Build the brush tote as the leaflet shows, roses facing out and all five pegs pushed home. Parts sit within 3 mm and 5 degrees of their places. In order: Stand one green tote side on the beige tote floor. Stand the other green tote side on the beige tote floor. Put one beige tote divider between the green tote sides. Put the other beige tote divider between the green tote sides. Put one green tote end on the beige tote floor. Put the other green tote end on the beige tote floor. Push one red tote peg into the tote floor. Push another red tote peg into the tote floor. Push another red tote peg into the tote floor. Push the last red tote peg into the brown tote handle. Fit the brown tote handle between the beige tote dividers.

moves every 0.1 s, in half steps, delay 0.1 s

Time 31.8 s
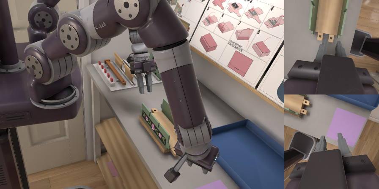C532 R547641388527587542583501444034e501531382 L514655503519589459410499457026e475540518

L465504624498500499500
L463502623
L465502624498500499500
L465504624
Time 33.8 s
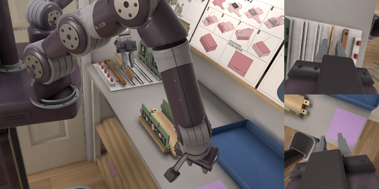C532 R547641388527587542582501443034e501531382 L496666573521586454409500458025e459559566

L498546499
L498532500
L498516500
hold
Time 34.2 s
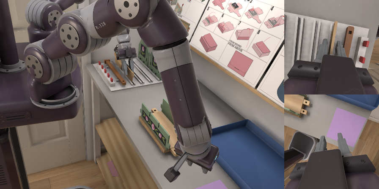C532 R547641388527587542582501443034e501531382 L496675573521586454409500458025e460568567

hold
hold
L500498498500500500475
hold
hold
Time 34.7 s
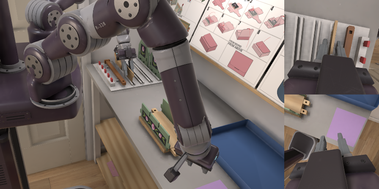C532 R547641388527587542582501443034e501531382 L496675573521586454409500458025e460568567

hold
L498496500
L498480500
L498460500
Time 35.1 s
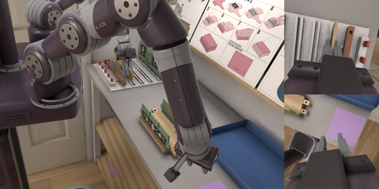C532 R547641388527587542582501443034e501531382 L496674573521586454409500458010e460568567

L498438499
L498424499500500500500
L498420500
L500426498
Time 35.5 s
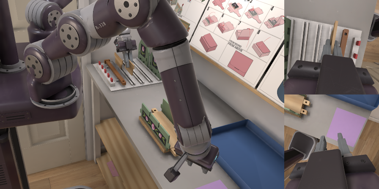C532 R547641388527587542582501443034e501531382 L496661573522587455409501458010e458558565

L500444498
L498462500
L498482500
hold
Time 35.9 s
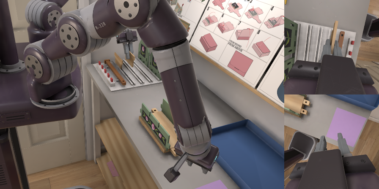C532 R547641388527587542582501443034e501532382 L496651573521586454409500458010e457548562

hold
hold
L501496489500496500500
L507496478500492500500
L514498466500486500500
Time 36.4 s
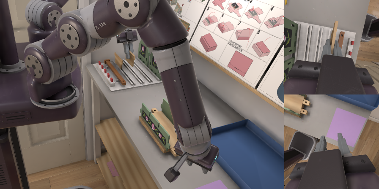C532 R547641388527587542582501443034e501531382 L496651572522586454410500457010e457548562

L518498450500480500500
L530496424497470497500
L541496401495462495500
L547494385492454494500
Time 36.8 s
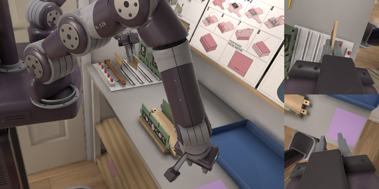C532 R547641388527587542582501443034e501531382 L501651561528586458417500444010e459543556

L550494378492450494500
L549494376494450493500
L549494376494450493500
L548496379496450493500
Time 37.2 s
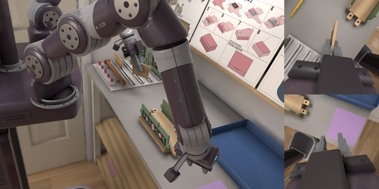C532 R547641388527587542582501443034e501531382 L512650537544583467441500419010e463538540

L548496379496450493500
L548496381499450494500
Re500500498 L547494383499452494500e475520383
L540494395497458497500
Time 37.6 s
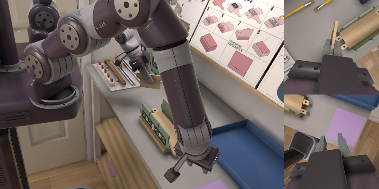C532 R547641388527587542582501443034e501531382 L523650512557581485474500403010e464538515

L532494407495464497500e497516420
Re500500500 L532494414498466499500e530502424
L535496411499464502500
L536498404497460505500
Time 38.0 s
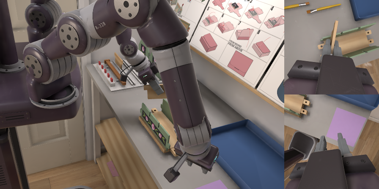C532 R547641388527587542582501443034e501531382 L531649492560580501503499400010e464541497

L533496403496460509500
L530496408495462514500
L527500417493468514500
L518508440494476508500
